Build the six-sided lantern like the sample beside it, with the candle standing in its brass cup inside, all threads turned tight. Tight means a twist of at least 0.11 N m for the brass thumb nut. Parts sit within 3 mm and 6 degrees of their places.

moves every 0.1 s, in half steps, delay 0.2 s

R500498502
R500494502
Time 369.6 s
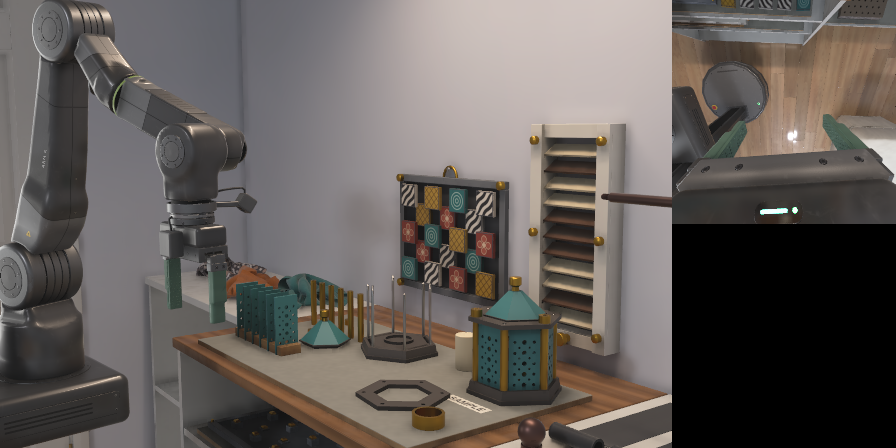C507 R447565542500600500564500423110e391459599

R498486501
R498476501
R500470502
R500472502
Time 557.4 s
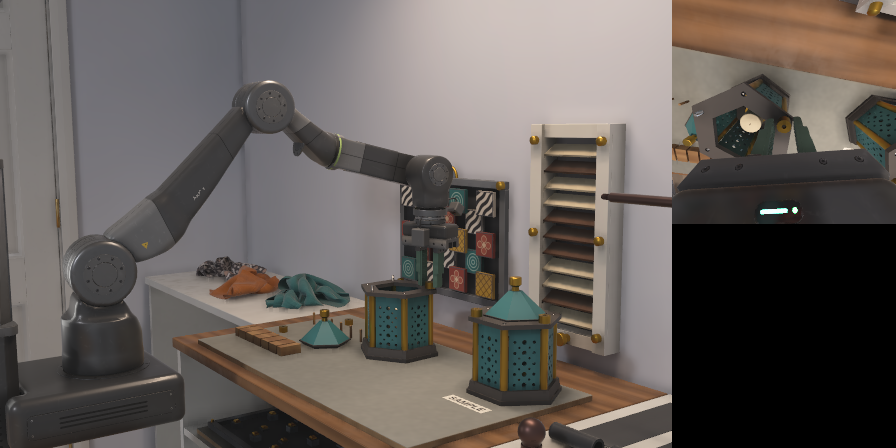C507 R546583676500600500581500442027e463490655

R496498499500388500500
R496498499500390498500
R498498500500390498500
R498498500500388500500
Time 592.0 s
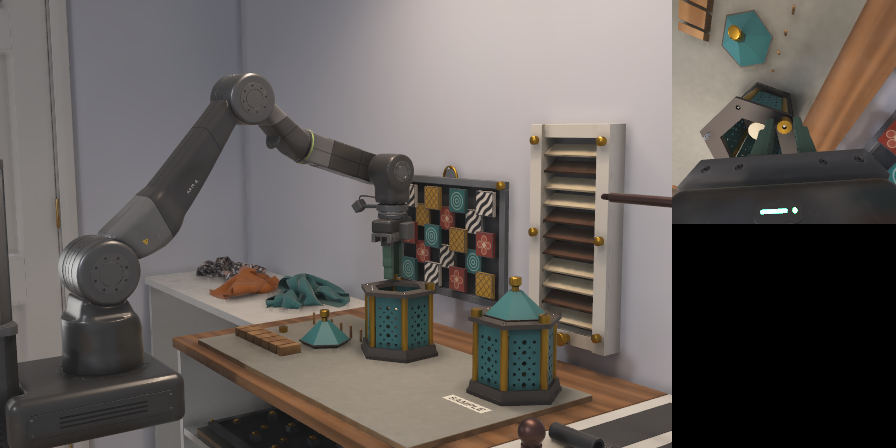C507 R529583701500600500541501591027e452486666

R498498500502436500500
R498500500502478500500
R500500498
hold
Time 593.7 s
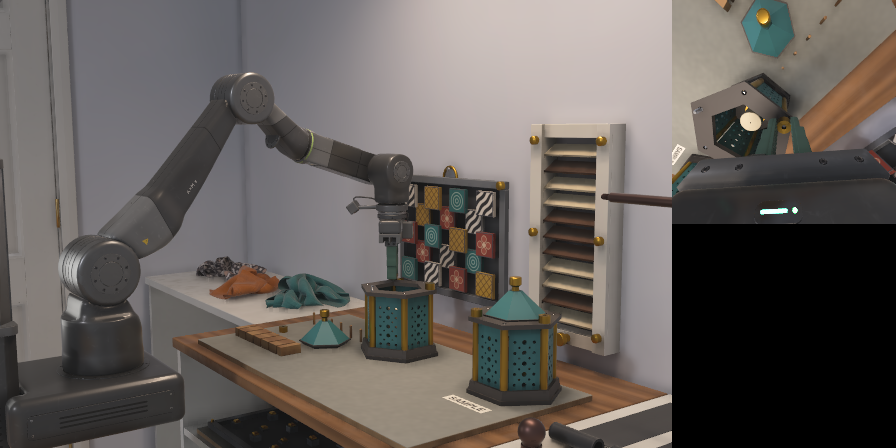C507 R529583701500600500527500596019e452485666

R498498500502610500500
R499498498502612500500
R499498498500612500500
R499498498500612500500
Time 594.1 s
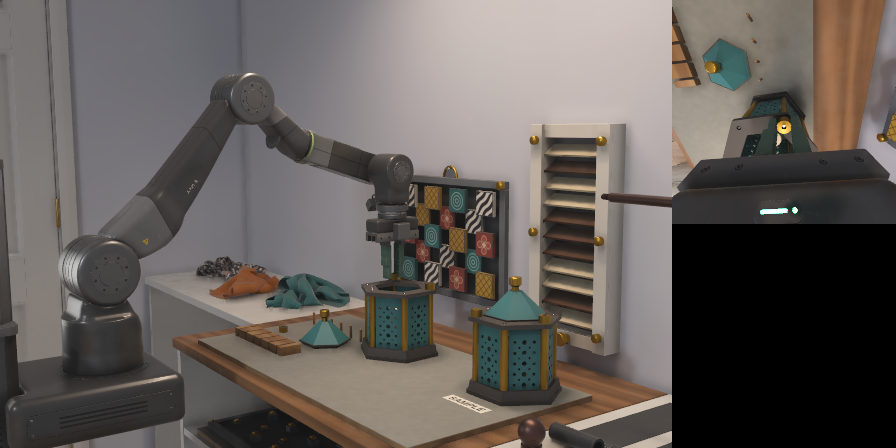C507 R529583701500600500590500544019e452486666

R496498499500610500500
R496498499500610500500
R496498499500612500500
R496498499500612500500
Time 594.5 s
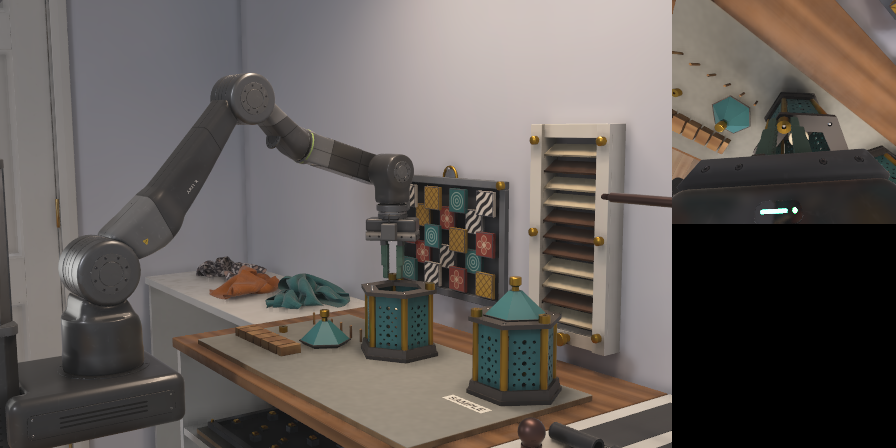C507 R529583701500600500592500462019e452486666

R496498499500610500500
R496498499500610500500
R496498499500612500500
R496498499500612500500
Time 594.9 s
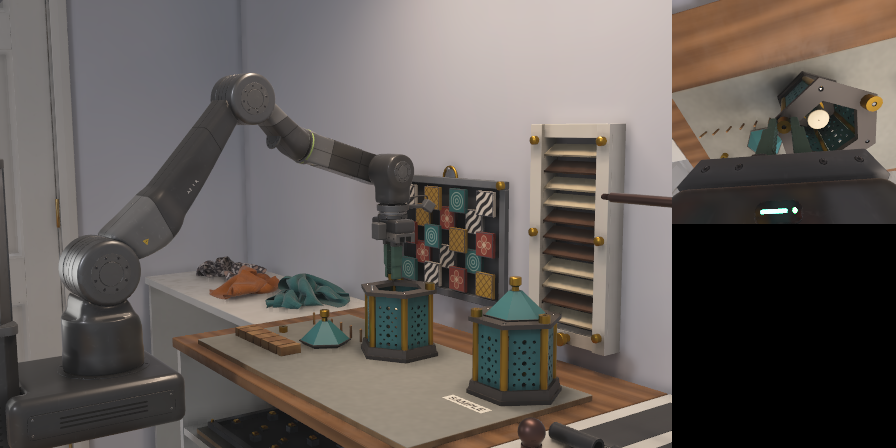C507 R529583701500600500533500406019e452486666

R496498499500610500500
R496498499500610500500
R496498499500612500500
R496498499500612500500
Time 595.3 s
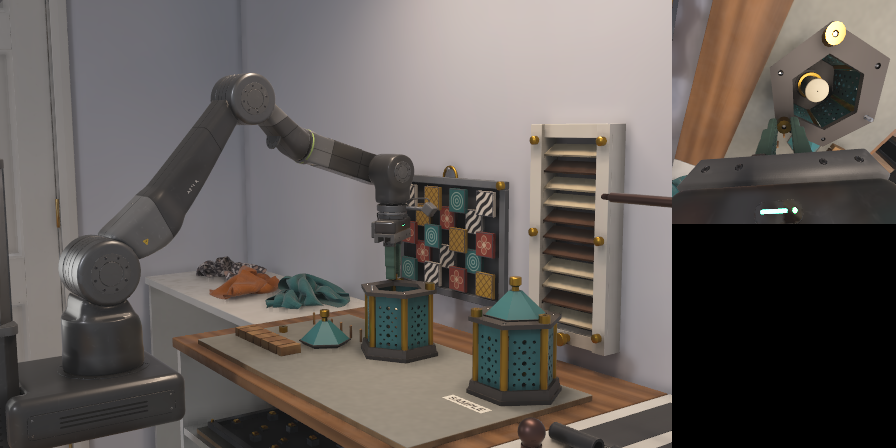C507 R529583701500600500451500413019e452486666

R496498499500610500500
R496498501500610500500
R498498501500612500500
R498498501500604500500
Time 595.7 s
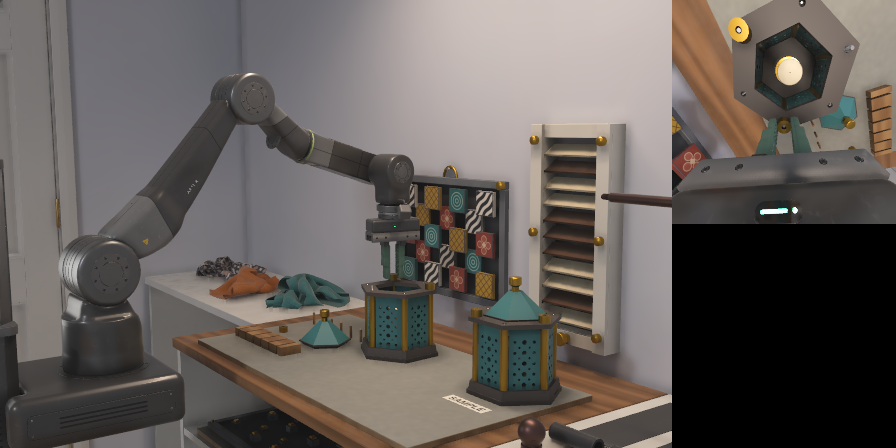C507 R529583701500600500402500479019e452486666

R498498500500564500500
R498498500500522500500
hold
hold
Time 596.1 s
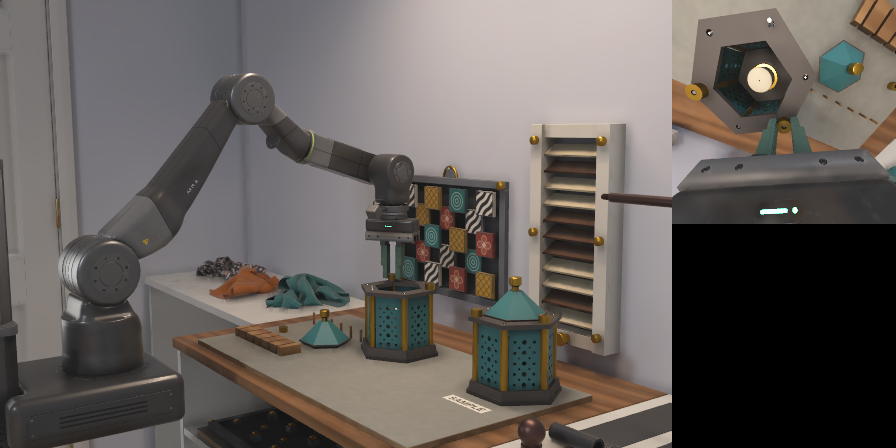C507 R529583701500600500411500546019e452486666

R498498500500500500510
R498498500500500500508
hold
hold
R498498500500492500500
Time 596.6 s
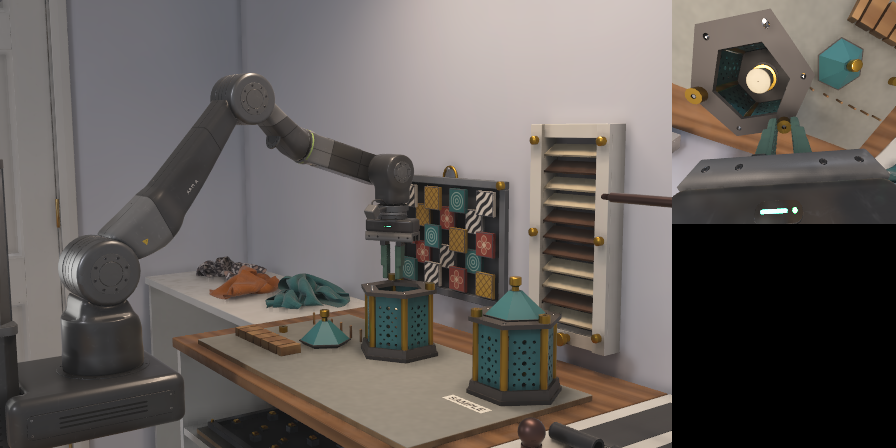C507 R529583701500600500412500548022e452486666

R498498500500452500500
R498500500500410500500
R498500500500394500500
R499498498500390500500
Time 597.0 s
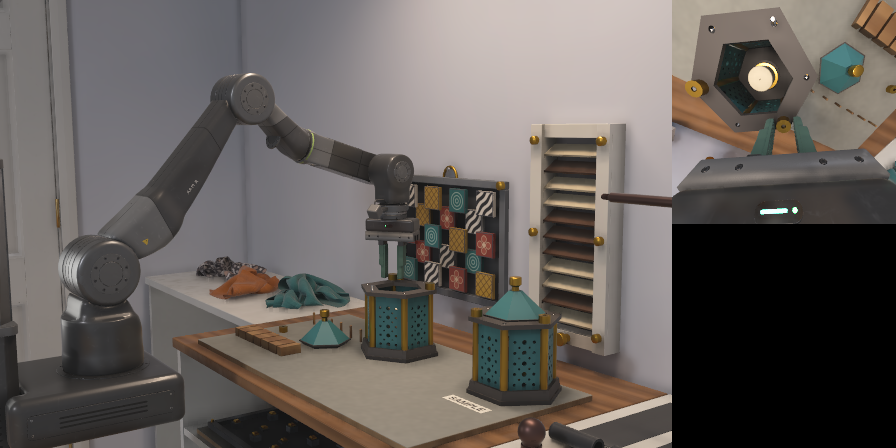C507 R529583701500600500406500534027e452486666

R499498498500388500500
R499498498500390500500
R498498500500390500500
R498498500500388500500
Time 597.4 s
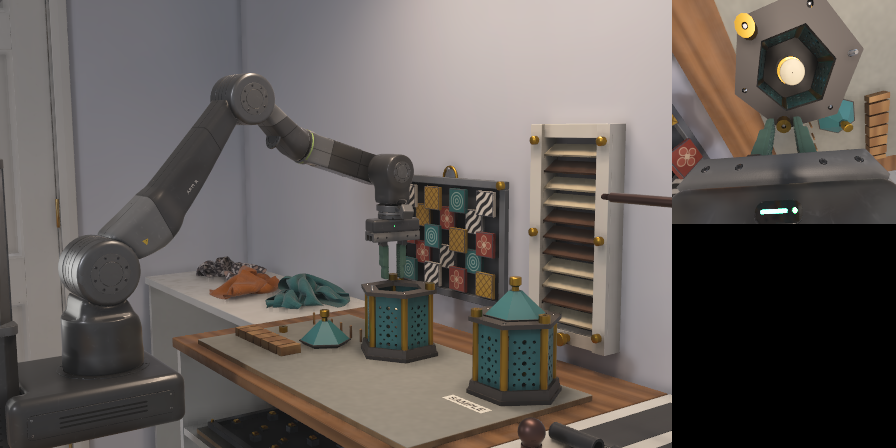C507 R529583701500600500412500453027e452486666

R498498500500388500500
R498498500500390500500
R498498500500390500500
R499500498500388500500
